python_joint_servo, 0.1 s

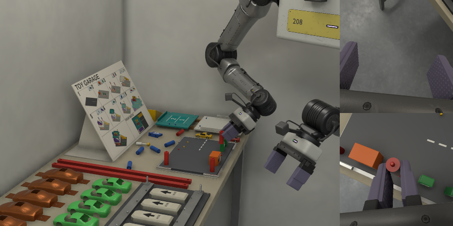R joints -13 46 -68 123 -44 -91 108, 189 -250 89, 66 -37 -65, -48 -88 2, 14. L joints -1 6 -6 116 13 -80 -11, 466 198 181, 54 -19 -82, -34 -94 0, 94. Torso joints 582. Base. Camera 1451 893 724, -62 -72 -31, -76 65 2
right.servo_j([-0.225, 0.796, -1.189, 2.143, -0.774, -1.584, 1.886])
right.gripper.move(0.014)
left.servo_j([-0.014, 0.111, -0.097, 2.023, 0.231, -1.396, -0.184])
left.gripper.move(0.094)
torso.move(0.582)
base.move(0.000, 0.000, 0.000)

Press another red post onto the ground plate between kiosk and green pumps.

right.servo_j([-0.218, 0.759, -1.195, 2.039, -0.794, -1.533, 1.951])
right.gripper.move(0.000)
left.servo_j([-0.015, 0.111, -0.097, 2.020, 0.231, -1.391, -0.185])
torso.move(0.583)
